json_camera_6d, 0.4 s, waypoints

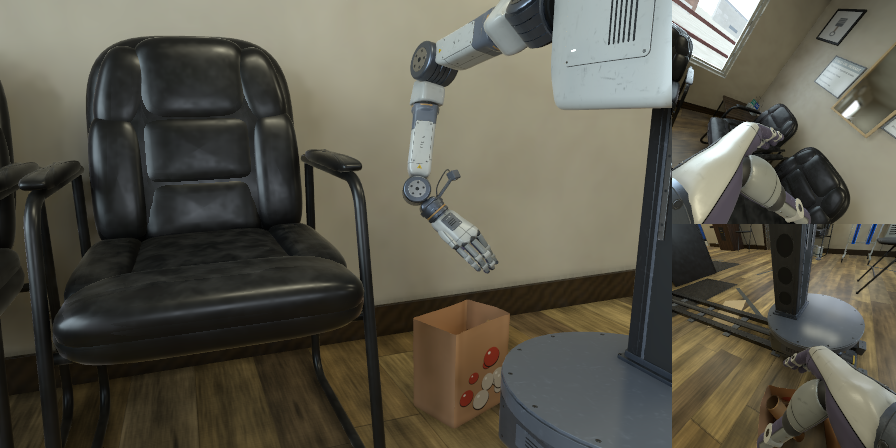R 355 76 1268, 50 72 48, 43 28 -86, 96, tips 15 -12 123, 21 102 126, 4 106 125, -12 107 122, -28 104 102. L -58 -516 490, -13 2 99, 99 -1 13, 96, tips 15 12 123, 21 -106 124, 4 -106 125, -13 -107 122, -28 -104 102. Camera 743, -3 -98 -21
{"right": {"position": [0.355, 0.076, 1.268], "rotation": [0.748, -0.641, 0.173, 0.435, 0.276, -0.857], "gripper": 0.096, "thumb": [0.015, -0.012, 0.123], "index": [0.021, 0.102, 0.126], "middle": [0.004, 0.106, 0.125], "ring": [-0.012, 0.107, 0.122], "little": [-0.028, 0.104, 0.102]}, "left": {"position": [-0.058, -0.516, 0.490], "rotation": [-0.009, -1.000, 0.018, 0.991, -0.007, 0.133], "gripper": 0.096, "thumb": [0.015, 0.012, 0.123], "index": [0.021, -0.106, 0.124], "middle": [0.004, -0.106, 0.125], "ring": [-0.013, -0.107, 0.122], "little": [-0.028, -0.104, 0.102]}}

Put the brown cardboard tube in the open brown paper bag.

{"done": true}
